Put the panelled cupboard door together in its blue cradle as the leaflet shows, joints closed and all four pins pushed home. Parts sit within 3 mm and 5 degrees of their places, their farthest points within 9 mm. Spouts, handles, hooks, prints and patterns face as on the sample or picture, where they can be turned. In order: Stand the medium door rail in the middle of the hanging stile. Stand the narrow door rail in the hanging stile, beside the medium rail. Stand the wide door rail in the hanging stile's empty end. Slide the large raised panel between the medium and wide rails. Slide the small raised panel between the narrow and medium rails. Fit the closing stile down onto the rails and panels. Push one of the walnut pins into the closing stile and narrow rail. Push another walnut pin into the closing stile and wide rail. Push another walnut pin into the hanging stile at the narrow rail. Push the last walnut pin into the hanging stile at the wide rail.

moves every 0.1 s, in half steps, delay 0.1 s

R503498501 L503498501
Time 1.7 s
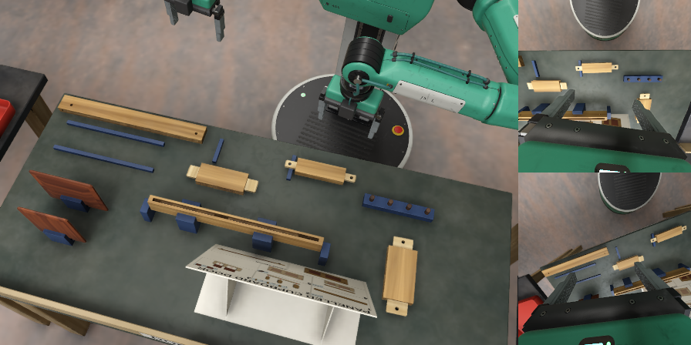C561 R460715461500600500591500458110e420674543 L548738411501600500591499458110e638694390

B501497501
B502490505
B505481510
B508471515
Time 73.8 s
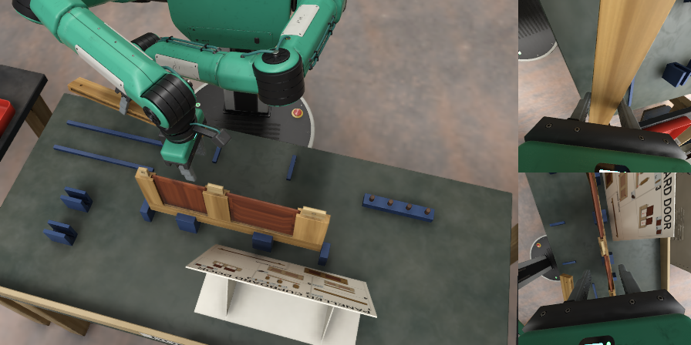C561 R466723375507600497475499403052e394670443 L410779451463592488449469420049e509703419

R537466492502500514500 L530444473470522490500e521438515
R524482496501500508500 L529450475470524490500
L526454474470524488500
R502498502 L526458474472522488500
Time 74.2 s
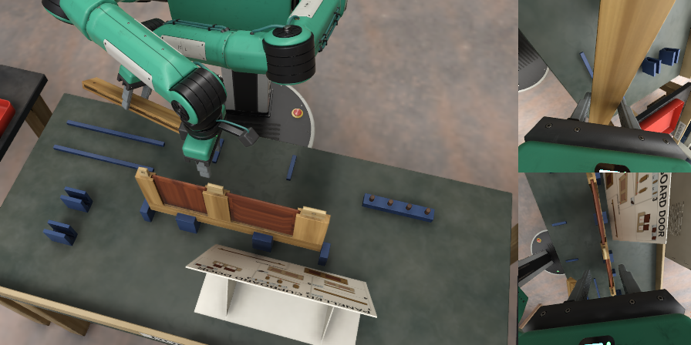C561 R473717374499600500475499403052e409669441 L416768446466590474433457439049e513689422

L528458473472522488500
L531462475472522486500
L531466475471522484500
L528468473473522484500
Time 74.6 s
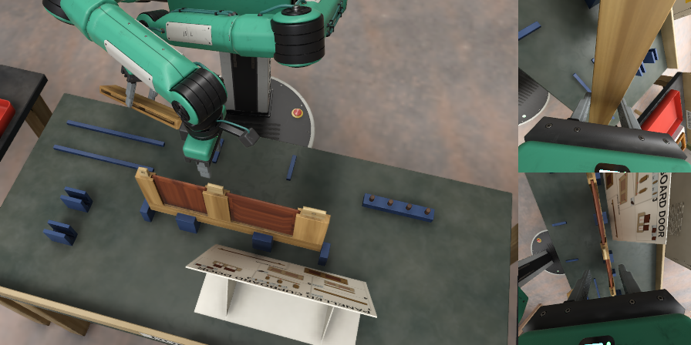C561 R473717373499600500475499403052e409669441 L421761440469588463422454457049e517680425

L530470473473520482500
L532472473473520482500e516462522
L532474473473520482500
L530476473475520480500
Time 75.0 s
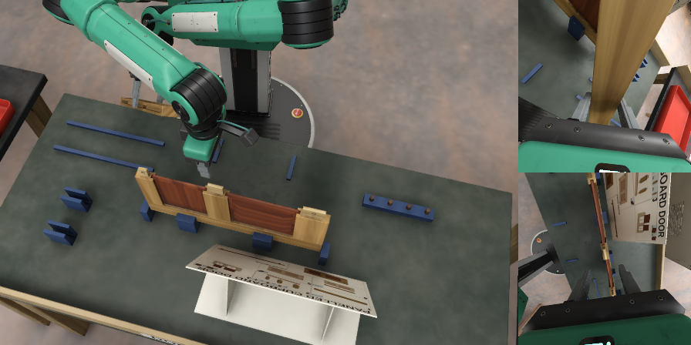C561 R473717373499600499475499403052e409669441 L428754433474582449410460482049e521672429

L532478473474520478500
L532478473474518478500
L534480472474518478500
L534482472476518475500
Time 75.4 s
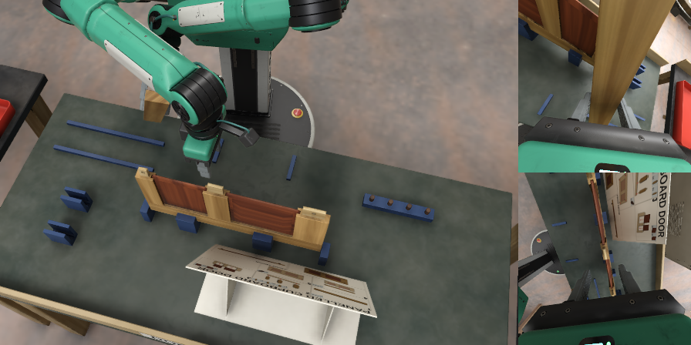C561 R473717373499600499475499403052e409669441 L435750427479575438403475502049e523666433

L534482472478516475500
L534484471478516475500
L536486470478516473500e505476521
L536486470475514471500
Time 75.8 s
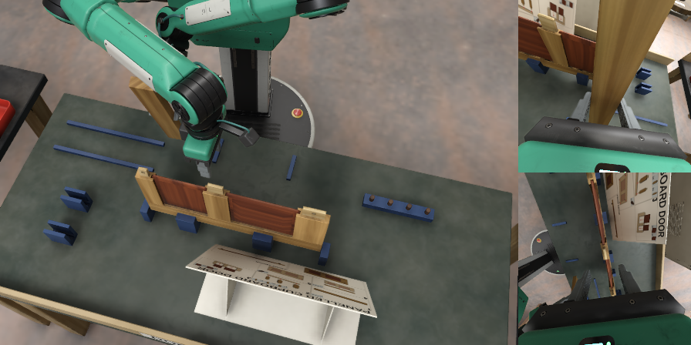C561 R473717373499600499475499403052e409669441 L442747420484568429402495518049e526661437

L536486472477512471500
L536488472479512471500
L538488470479512471500
L538488470479512471500
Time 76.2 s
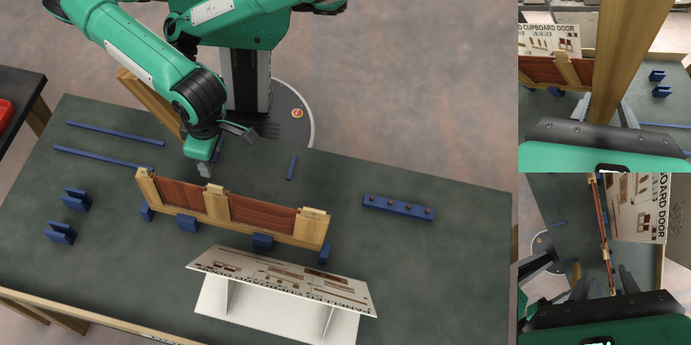C561 R473717373499600499475499403052e409669441 L450745414490559420406520526049e526655442

L538488470479510469500
L538488470481510469500
L540488470481508467500
L542486469481508467500
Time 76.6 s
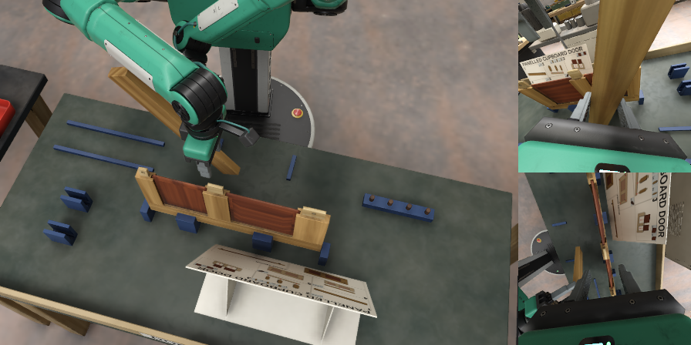C561 R473717373499600499475499403052e409669441 L458743407496548413415545529049e526652446

L540486470483506466500
L540486468483506466500e487488520
L540488470483504466500e485488521
L540486470483504466500e485492519
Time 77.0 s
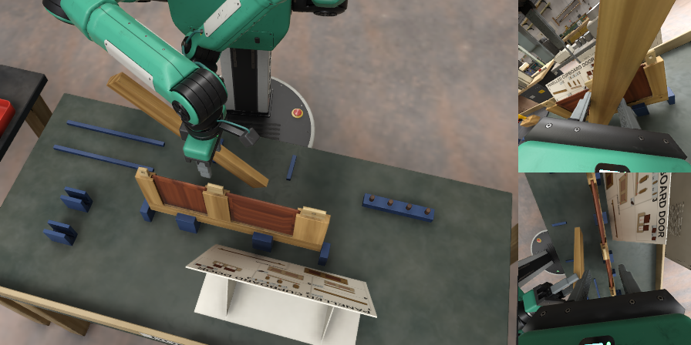C561 R473717373499600499475499403052e409669441 L466741399502537407432568525049e525649450

L542484469485502466500e493498505
L542484467484502464500e508508485
L539484466484500464500e514516474
L539484464485498466500e518518471
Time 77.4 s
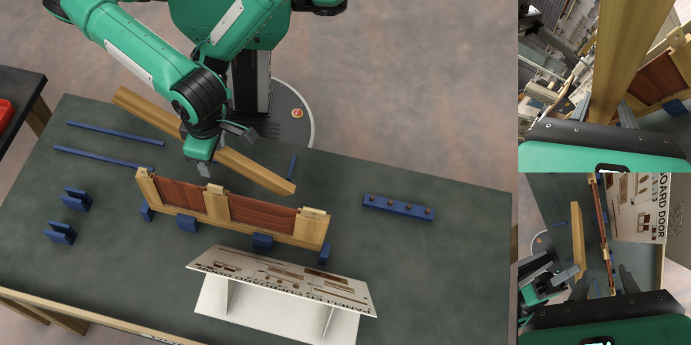C561 R473717374499600499475499403052e409669441 L475738392508524403453586518049e523648452

L537482464487498466500e516516475
L537480462486498464500e521520468
L532482459487496466500e526528460
L529484453487496468500e530534457
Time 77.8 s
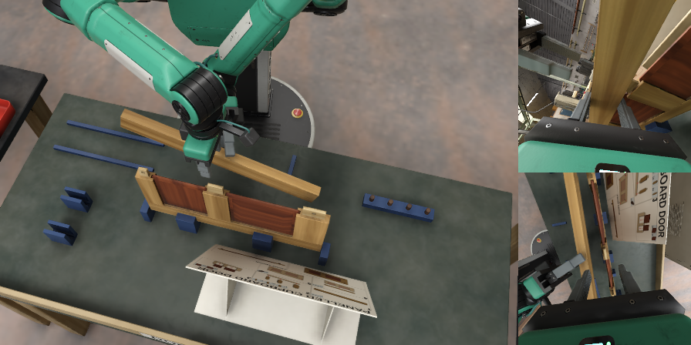C561 R473717374499600499475499403052e409669441 L483735384514511402478597508049e527651446

L523488450489496469500e528536459
L517490451492496475500e523534464
L508494462494496485500e516528469
L503496477497498492500e512524476
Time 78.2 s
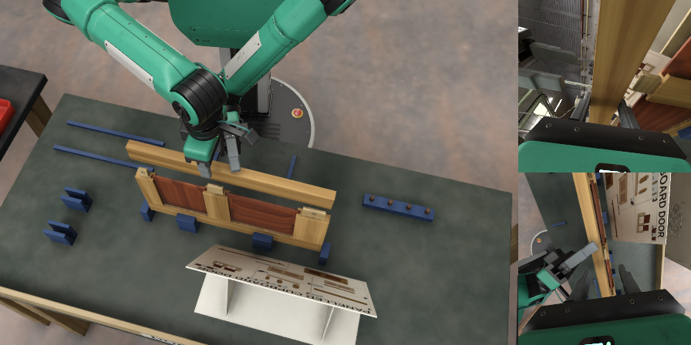C561 R473717373499600499475499403052e409669441 L487733373519501402498600501049e533658439

L500498490
hold
hold
hold
hold
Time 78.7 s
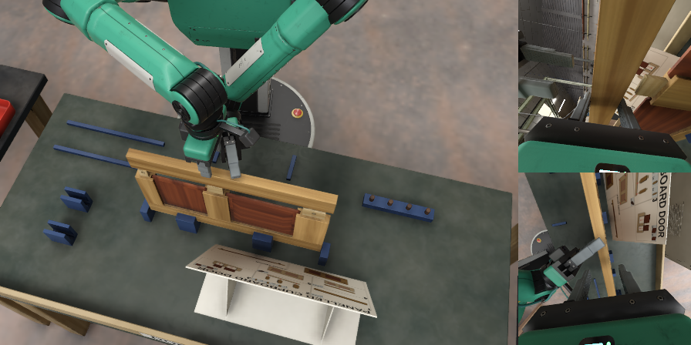C561 R473717373499600499475499403052e409669441 L487733370519500402500600501049e534660436

hold
R498500502 L497498505
L497498505498500500500
hold
L500496502
hold
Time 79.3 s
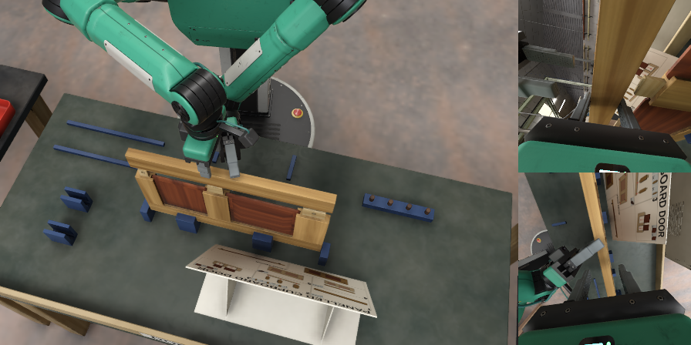C561 R473717373499600499475499403052e409669441 L487733370519500402500600500049e534661436

R499500504
R499508504
R498522502
R498542502e497514490
R499558504e494518489
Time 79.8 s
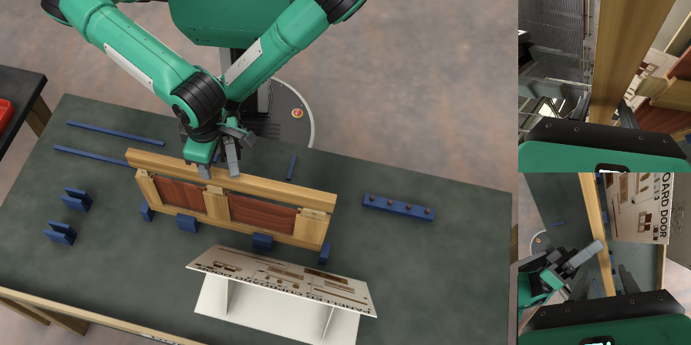C561 R473720373499600499475499403052e408669441 L487733371519500402500600500049e534661436

R501562504e492522487
R501560504e494524485
R498544502e496518486
R498528502
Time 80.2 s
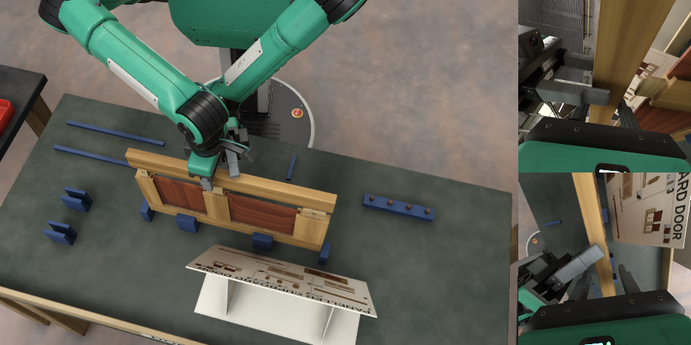C561 R473733374499600499475499403052e406673439 L487733370519500402500600500049e534661436

R501512504
R501502504
hold
hold
R500498502500500500460
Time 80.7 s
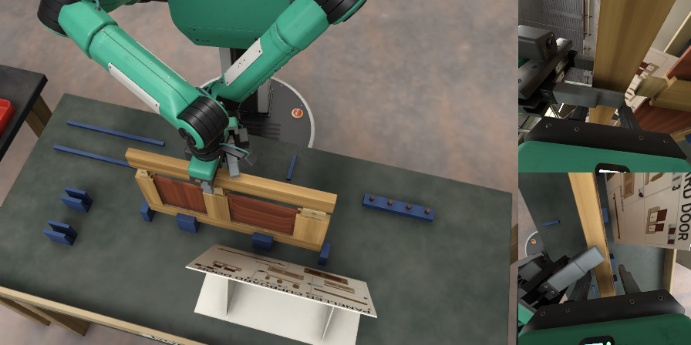C561 R473736374499600499475499403052e406674438 L487733371519500402500600500049e534661436

R500498502500500500460
R500498502500500500460
hold
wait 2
R498498502500500500461
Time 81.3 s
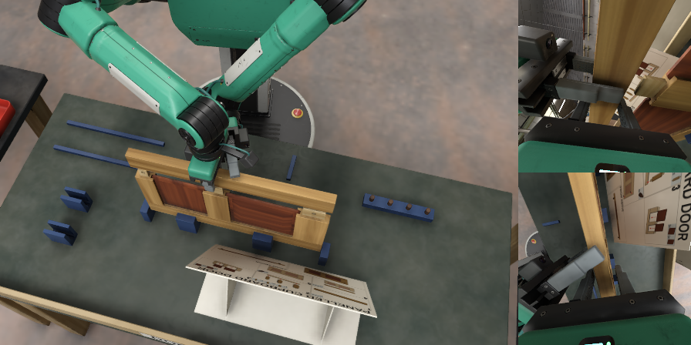C561 R473736373499600500475499403028e406674438 L487733370519500402500600500049e534661436

hold
hold
R501498504
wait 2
L500498502500500500516
hold
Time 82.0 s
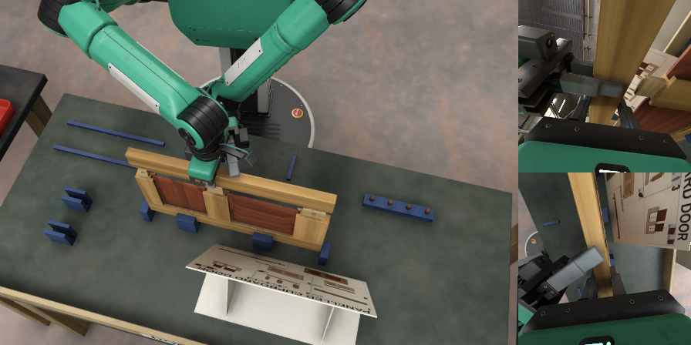C561 R473736374499600499475499403021e406674438 L487733371519500402500600500049e534661436

hold
hold
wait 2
L502498510
L505498521
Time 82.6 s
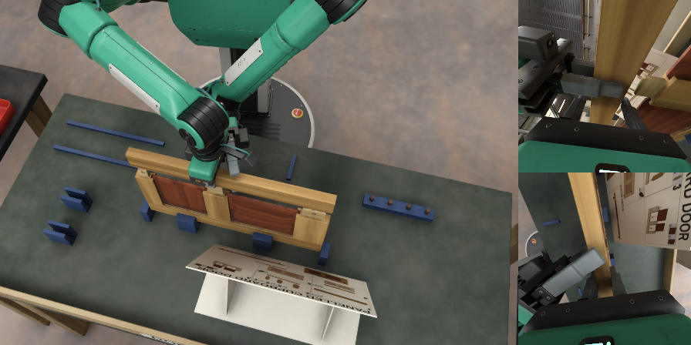C561 R473736374499600500475500403021e406674438 L487733371519500402500600500065e534660436

L512500537501500504500
L517504546501498508500
L525510547504496516500
L531516542508492523500
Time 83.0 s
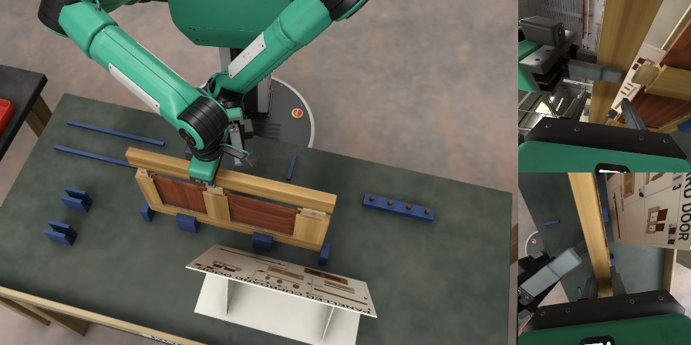C561 R473736374499600500475499403021e406674438 L490734378520502402496600501065e535659437

R500498502 L535522533509490529500
R500500500 L534526523509488533500
R498502500 L533526517509486535500
R498506500 L530526514509486535500
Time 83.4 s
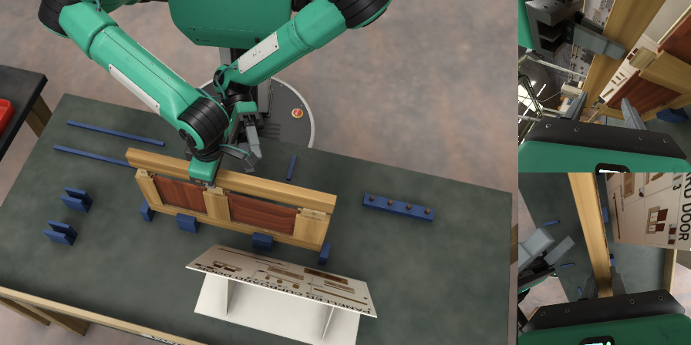C561 R473737373499600500475499403021e406674438 L497739384525513404474596507065e544662434

R498506502 L530524512509486535500
R500506502 L530524512509484533500
R500504502 L530524510507484533500
L528524510507482533500
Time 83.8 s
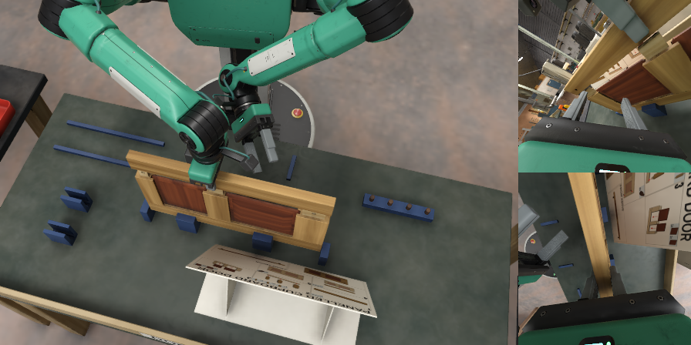C561 R473739373499600500475499403021e406675437 L503745386531527409450586508065e554667431

R498498502498500500500 L526522508507480533500
L525520506507480531500
L527520506505480532500
L527520506505478532500
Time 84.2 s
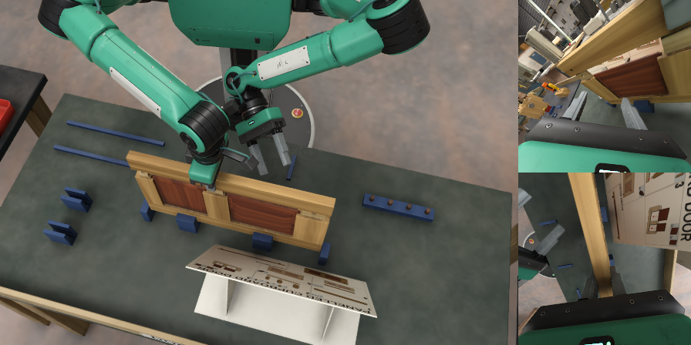C561 R472739373498600499475499403021e405675437 L509750387535539415430571504065e564673429

L527518506505476530500
L527518506505476530500
L529520504505476530500
L531520503504474528500
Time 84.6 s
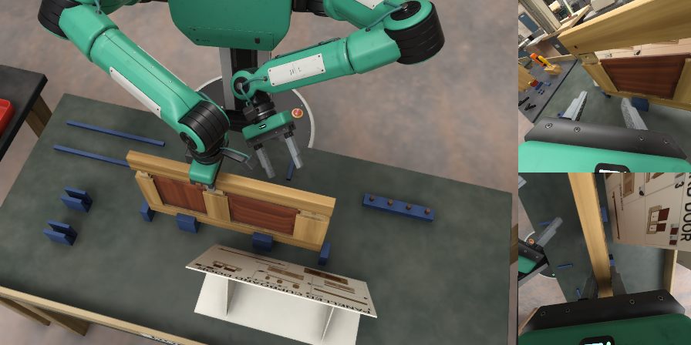C561 R472739373498600499475499403021e405675437 L515754388539550423416554492065e573679428

L533520505504474526500
L533520505504474526500
L533522505504472526500
L535520505504470526500
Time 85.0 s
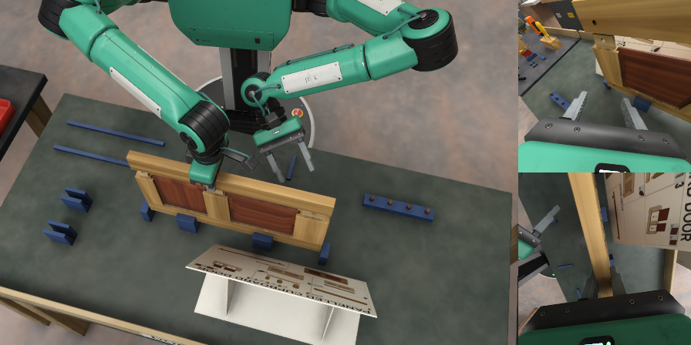C561 R472739373498600499475499403021e405675437 L522759389542561433410537477065e582685428

L537520506504470524500
L539522506501470522500e538524510
L541524506501468522500e536522513
L543524505503468522500
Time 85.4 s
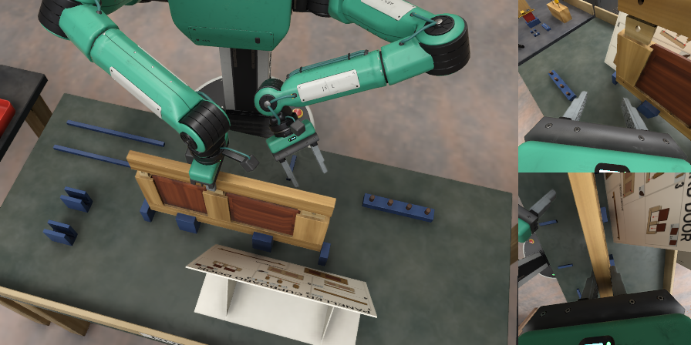C561 R473739373498600499475499403021e405675437 L531764389545570444412522457065e591691431

L548526507503468520500
L550526507503466518500
L554528508502466516500
L556530508500466516500
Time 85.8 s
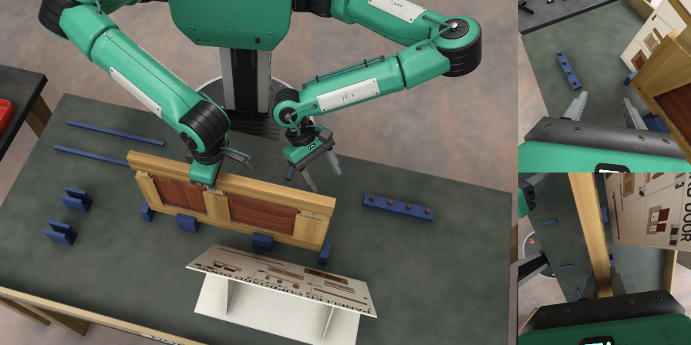C561 R473739373498600499475499403021e405675437 L541770390546577457423511437065e600697434

L562534509500464516500
L566536510502464514500
L571538511502464512500e544528534
L573540511502464512500e542528536
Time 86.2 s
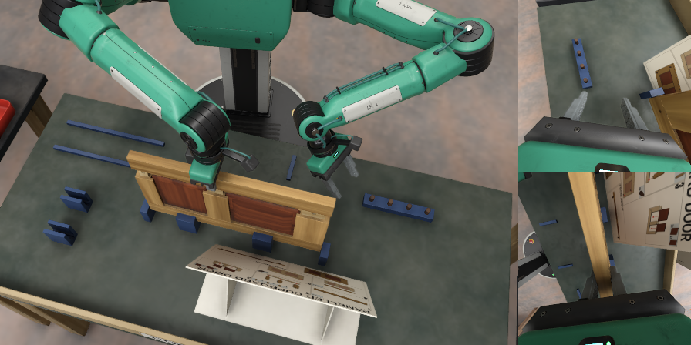C561 R473739373498600499475499403021e405675437 L555778392547583470441504419065e610704441

L571544511502464512500e537534533
L567548512502464510500e533532529
L554550512501468508500
L544546509503474506500
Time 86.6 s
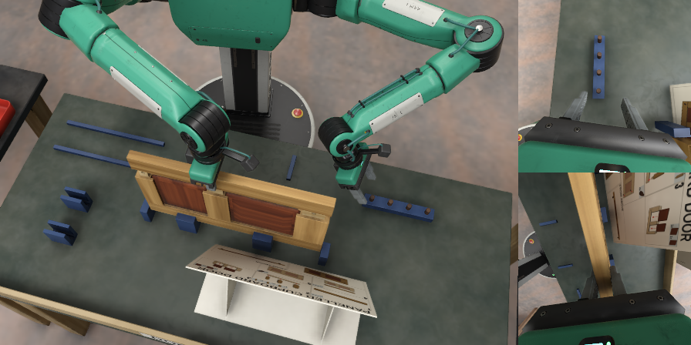C561 R473739373498600499475499403021e405675437 L570788394546587483464501407065e619710449

L528534508503484504500
L515520506500490502500
L505508503
L500502502
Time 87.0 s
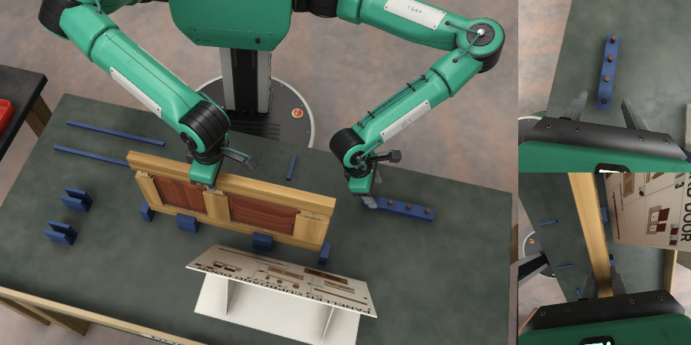C561 R473739373498600499475499403021e405675437 L575795395546588490475501403065e622714451

hold
hold
L498496502
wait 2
R496494503 L498494500
hold
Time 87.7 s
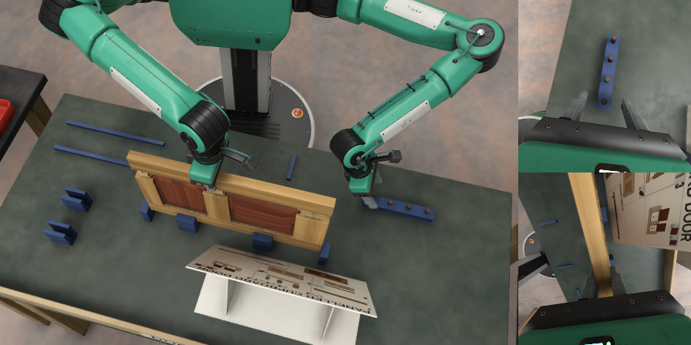C561 R473739373498600499475499403021e405675437 L575795395546588490475501403065e622715451

hold
hold
R498502502502500498500 L498498502500500498466
R500508502
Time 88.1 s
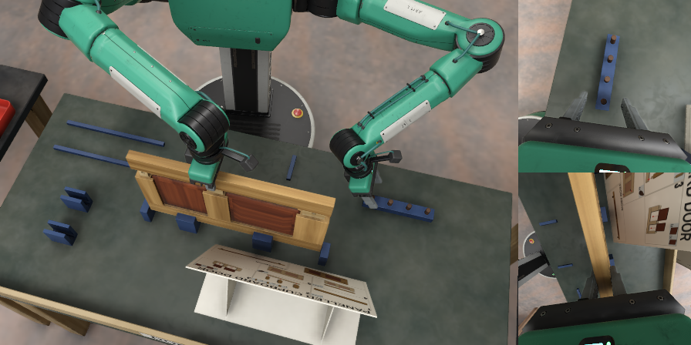C561 R472739373498600499475499403021e405675437 L575795395546588489475501403061e622715451

R498510502
R498508502
R498506502
R498508502 L498498502
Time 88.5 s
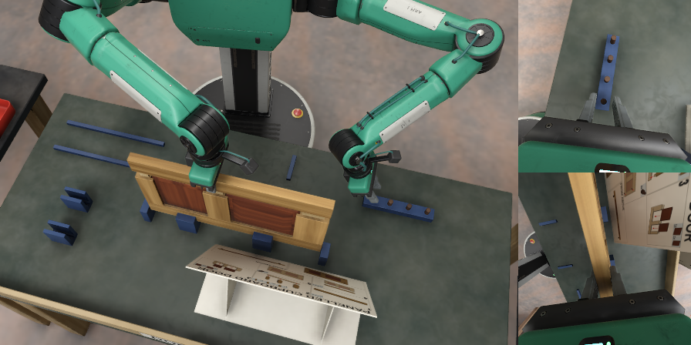C561 R472741373499600500475500403021e405676437 L575795395546588489475501403031e621714451

R498514502 L496506503
R500522502 L496514501
R501524504 L498522500498500498500
R499526504 L500528500
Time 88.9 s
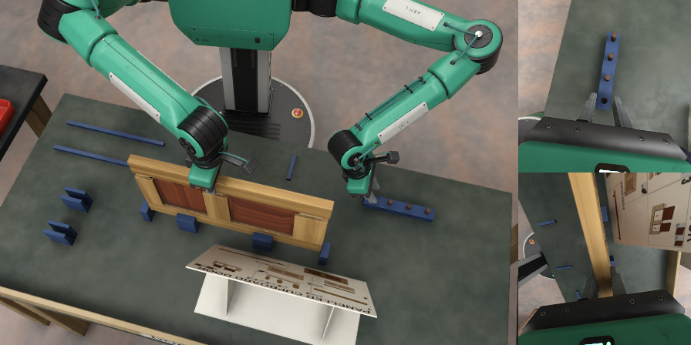C561 R472743373500600499475499403021e405677436 L574797395546588489475501403031e621715450

R496528503 L498524500
R495526505 L496514501
R497518505
L498500502
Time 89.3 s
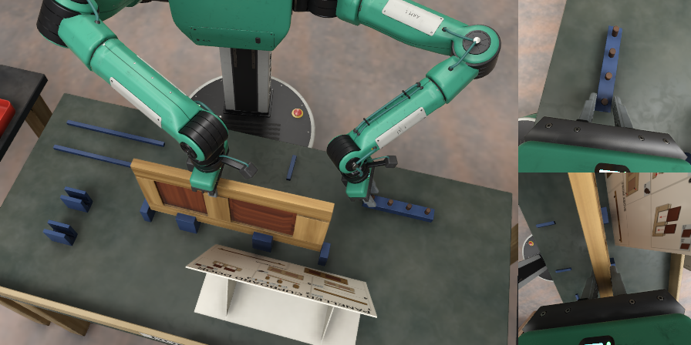C561 R473747373501600499475499403021e403678435 L575802395547588489475501403031e620717449

hold
L498498502
R498508502
R498520502
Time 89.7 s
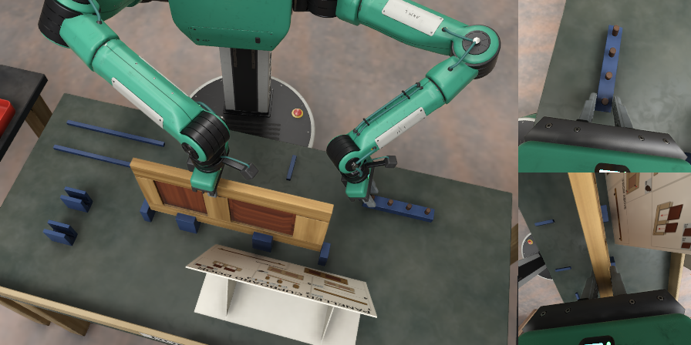C561 R472747373499600500475499403021e404679435 L575802395547588489475501403031e620717449

R498530502
R498526502
R498524502
R498516502
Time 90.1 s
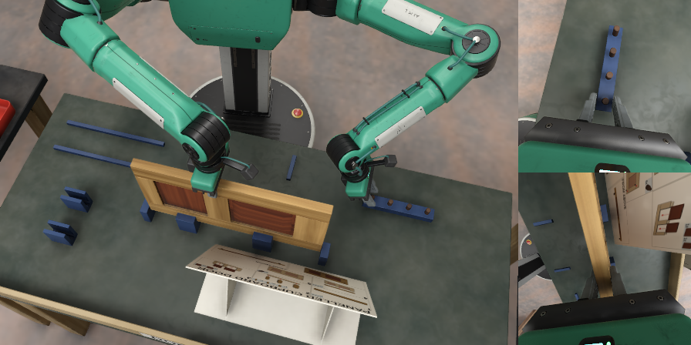C561 R472748373499600499475499403021e404679435 L575802395547588488475500403031e620717448

R498510502
R498508502
hold
hold
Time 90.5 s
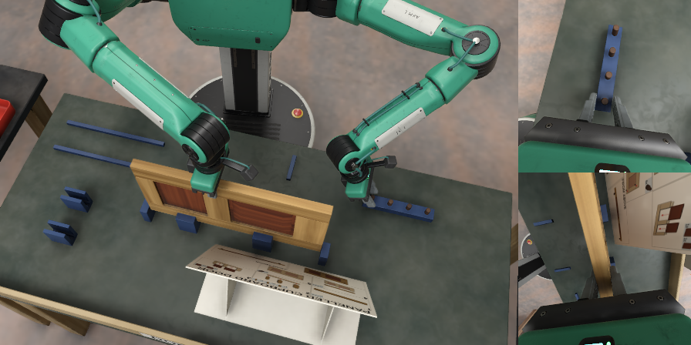C561 R472748373499600500475499403021e404679435 L575802395547588489475501403031e620717448

L498498502500500500469
hold
hold
hold
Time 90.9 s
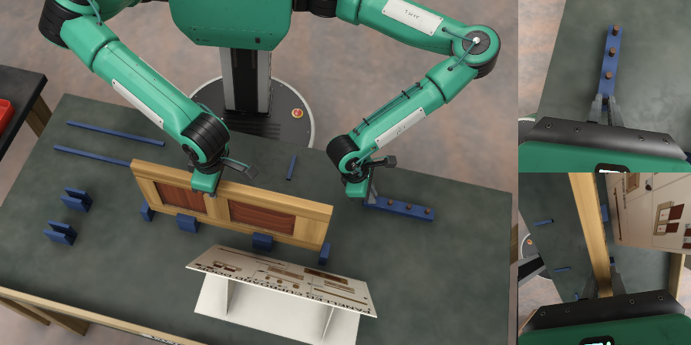C561 R472748373499600499475499403021e404679435 L575802395547588489475501403011e620717449

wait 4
L500500500
hold
hold
L498494500
L498486500
L498474500
L498464502e501482504
L492458503496498501500
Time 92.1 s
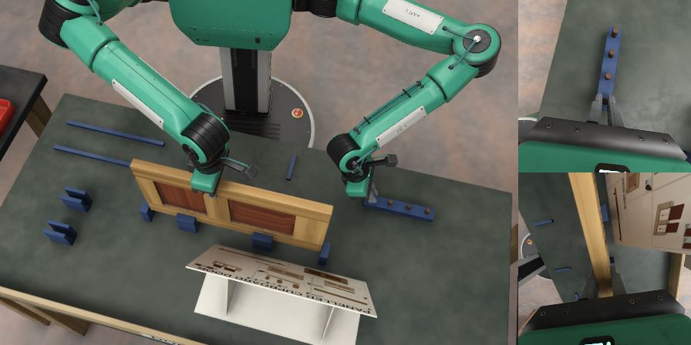C561 R472748373499600499475499403021e404679435 L575800395547588489475501403011e620717449

L482456503494496503500
L466456503489492506500
L450458504483488507500
L436464506479486509500
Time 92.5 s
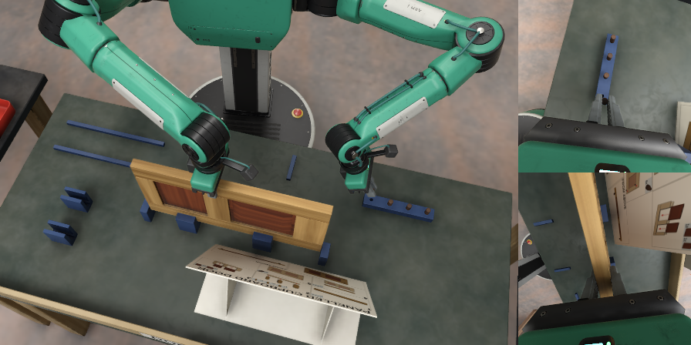C561 R472748373499600499475499403021e404679435 L571791395545588486478495403011e621713450

L424466508476484514500
L418470507474482516500e473486472
L412472507472480518500e464484465
L412472505475480520500e464486465
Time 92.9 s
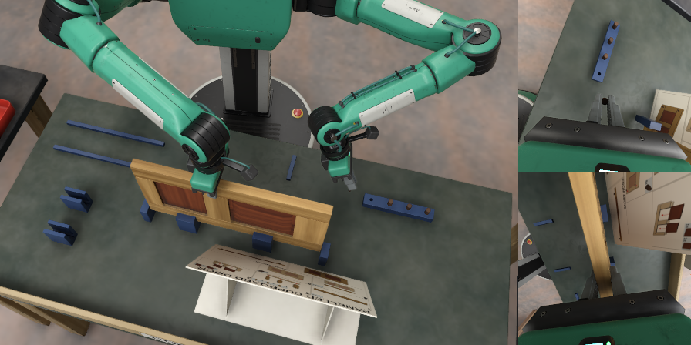C561 R472748373499600499475499403021e404679435 L556784396539589475491477403011e616711445

L412472503473480520500
L411472501475480520500
L411470501475482522500
L411468501475482524500
